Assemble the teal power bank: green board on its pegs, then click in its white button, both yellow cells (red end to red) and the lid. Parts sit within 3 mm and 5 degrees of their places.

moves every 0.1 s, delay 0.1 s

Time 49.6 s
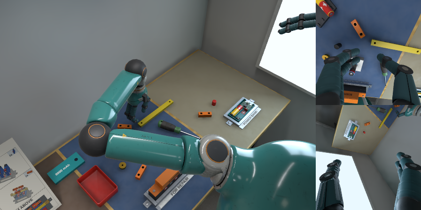C549 R606620420466583545410458509126t500425646i512574647m488574647e686616394 L478716427500600500556500583040t500529645i512472647m488472647e459658355

L437508486500471501500e501501482
L438510487500471501500e501501488
L445512489500474501500e500501495
L455516490500479501500e500501499
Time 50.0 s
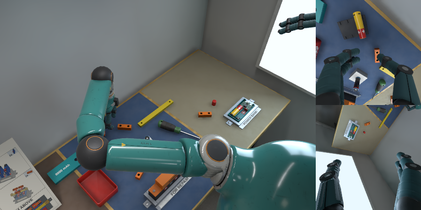C549 R606620420466583545410458509126t500425646i512574647m488574647e686616394 L450720421501600500515500599040t500529645i512472647m488472647e459659347

L473517495501488501500e500500501
L488517498500495501500e500501501
L496510499
hold
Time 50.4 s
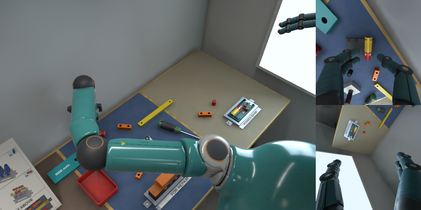C549 R606620420466583545410458509126t500425646i512574647m488574647e686616394 L437727419500600500494500600040t500529645i512472647m488472647e458660348

hold
hold
hold
L500507501t500495500i500505500m500505500
L500513500
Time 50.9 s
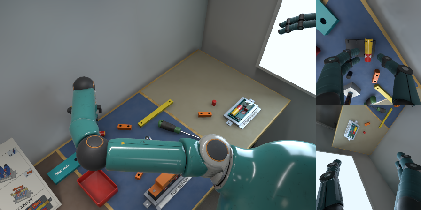C549 R606620420466583545410458509126t500425646i512574647m488574647e686616394 L436728418500600500494500600040t500529645i512472647m488472647e458660348

L500514500i500505500
L499512500i500501500m500501500
L499510500t500495499i500504499m500504499
L500507500t500499500i500501500m500501500
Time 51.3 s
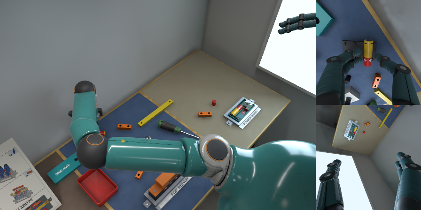C549 R606620420466583545410458509126t500425646i512574647m488574647e686616394 L436733418500600500494500600030t500524645i512477646m488477646e458659349

L500504500t500496499i500504499m500504499
Lt500501501i500500501m500500501
hold
hold
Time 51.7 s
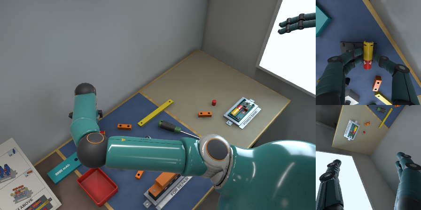C549 R606620420466583545410458509126t500425646i512574647m488574647e686616394 L436735418500600500494500600027t500523646i512479647m488479647e458659349

Lt500496500i500504500m500504500
Lt500494500i500506500m500506500
hold
Lt500495500i500506500m500506500
Lt500499499i500502499m500502499
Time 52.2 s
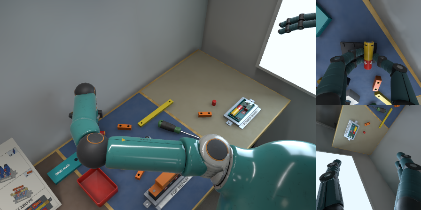C549 R606620420466583545410458509126t500425646i512574647m488574647e686616394 L436735418500600500494500600018t500518646i512483647m488483647e458659349

Lt500495498i500504498m500504498
Lt500492497i500506498m500505498
Lt500490497i500506498m500506498
Li500506498
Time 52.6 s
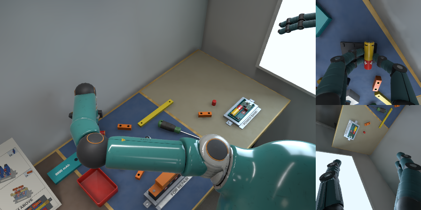C549 R606620420466583545410458509126t500425646i512574647m488574647e686616394 L436735418500600500494500600017t500518646i512484647m488484647e458659349

Lt500491497i500507498m500507498
hold
hold
L503487501
L508474504501499500500
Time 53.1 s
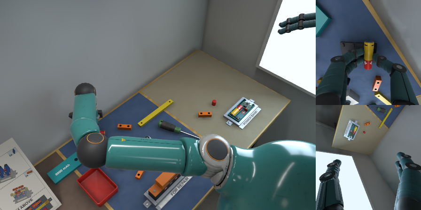C549 R606620420466583545410458509126t500425646i512574647m488574647e686616394 L436735418500600500494500600016t500517646i512484647m488484647e458659349

L523468511501496499500e500501497
L539469517501493499500e500500502
L550474523502492499500e500498509
L556481524502492498500e500497514
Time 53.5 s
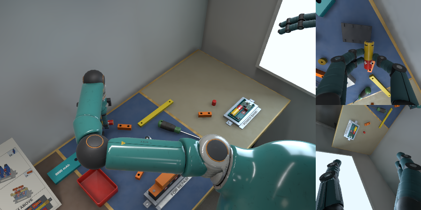C549 R606620420466583545410458509126t500425646i512574647m488574647e686616394 L449722424500600502487498599016t500517646i512484647m488484647e458659348

L558486525502492498500e500496519
L558489523502491498500e501494523
L559491522503491498500e502493524
L560493520503491498500e503494527
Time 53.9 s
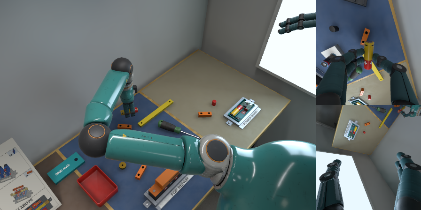C549 R606620420466583545410458509126t500425646i512574647m488574647e686616394 L474715434502600505475495597016t500517646i512484647m488484647e459657356

L561495518503491498500
L562496517503491498500
L563497515502491498500
L562498513502490499500
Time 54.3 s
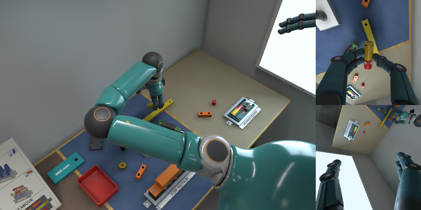C549 R606620420466583545410458509126t500425646i512574647m488574647e686616394 L501713442504599510462492592016t500517646i512484647m488484647e461654369

L563499511503490499500
L563500509503491499500e520488542
L564501507503491499500e526485544
L564501505503491499500e531487545
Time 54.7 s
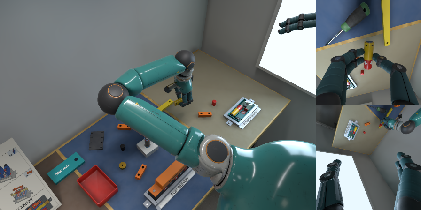C549 R606620420466583545410458509126t500425646i512574647m488574647e686616394 L528713446503599514450489586016t500517646i512484647m488484647e468650387

L564503503503491499500e535488544
L564504502503492499500
L564506500503492499500
L563507499503491499500
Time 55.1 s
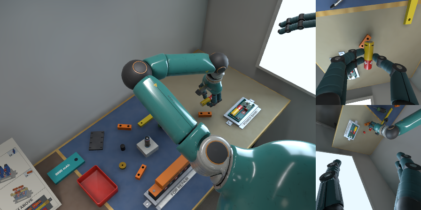C549 R606620420466583545410458509126t500425646i512574647m488574647e686616394 L556714447501598519440486579016t500517646i512484647m488484647e484645407

L563510498503491499500e556495536
L562512498503492499500e560497531
L554516498502493499500e556503525
L543519498501495499500e545506518
